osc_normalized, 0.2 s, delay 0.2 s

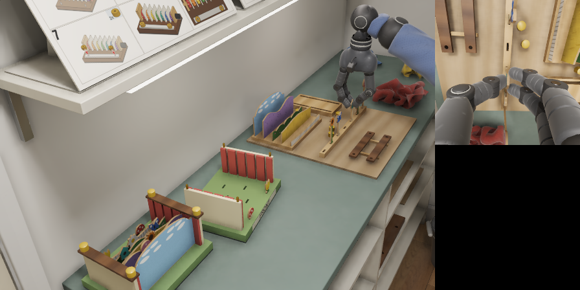R 412 -910 916, 3 -3 -100, 69 -72 5, 0, tips 0 -11 176, 15 11 178, -15 10 178. Base. Camera 1037 319 1595, -12 -84 -52, -98 19 -7

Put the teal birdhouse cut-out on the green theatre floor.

[0.006, 0.003, 0.095, 0.000, 0.000, 0.000, 1.00, 0.000, 0.000, 0.000, 0.000, 0.000, 0.000, 0.000, 0.000, 0.000, 0.000, 0.000, 0.000]
